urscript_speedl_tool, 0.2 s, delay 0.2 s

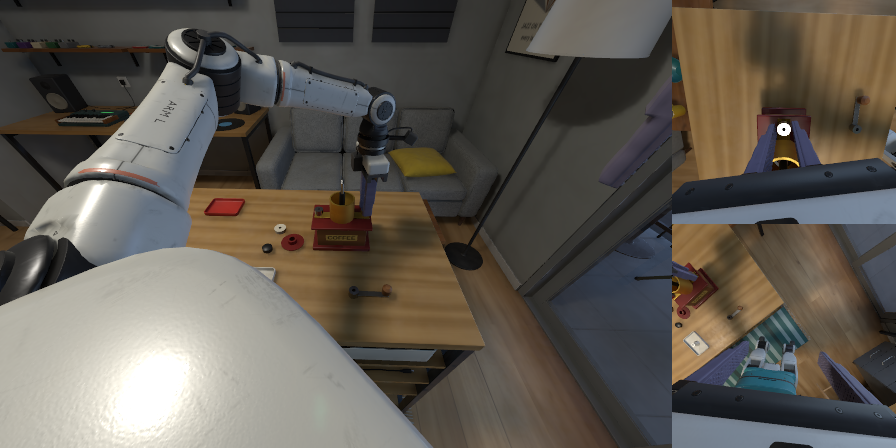R 247 74 92, 0 100 0, 68 0 -73, 128. L 83 386 499, 0 100 0, 14 0 -99, 30. Base. Head 47 42. Camera 508, 0 67 74, 100 0 0

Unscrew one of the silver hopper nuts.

speedl(in_tool([0.000, 0.000, 0.000, 0.00, 0.00, 0.00]), a=5) # right
rq_move(0) # right
speedl(in_tool([0.000, 0.000, 0.000, 0.01, -0.01, 2.26]), a=5) # left
rq_move(196) # left
set_base([0.000, 0.000, 0.00])
set_head([0.00, 0.00])
